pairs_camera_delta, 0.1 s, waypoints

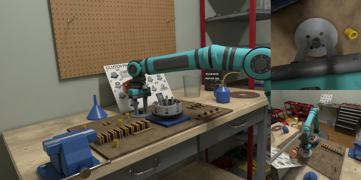R 30 108 1181, 8 98 19, -85 16 -50, 44. Camera 361, -8 -98 -19

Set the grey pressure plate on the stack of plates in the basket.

position x=+0 y=+0 z=+0 rotation rx=+0.1 ry=-0.2 rz=+0.1 grip=-40
